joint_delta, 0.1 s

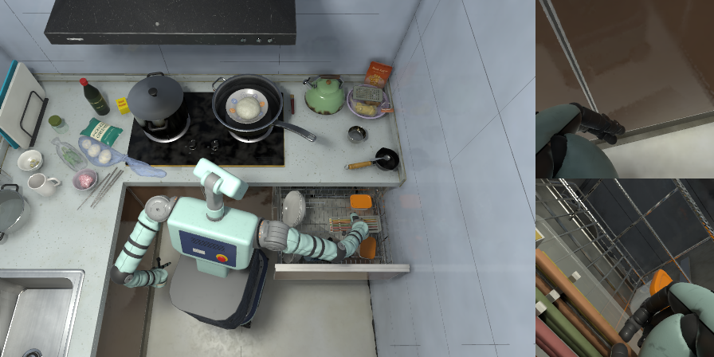R joints 17 62 -26 50 141 -32 -76, 436 -595 506, 5 -7 -100, 97 25 3, 0, tips 15 31 90, 15 47 92, 6 37 57. L joints -52 25 -29 91 96 44 30, -60 329 462, 61 -10 -78, 41 -80 43, 81, tips 13 10 103, 18 -89 104, 3 -89 105. Torso joints 121. Base. Camera -286 -310 2390, 41 11 -91, 27 -96 0

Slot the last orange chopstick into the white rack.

R500500500500500500500501t500498500i500502500m500500500 B500500500
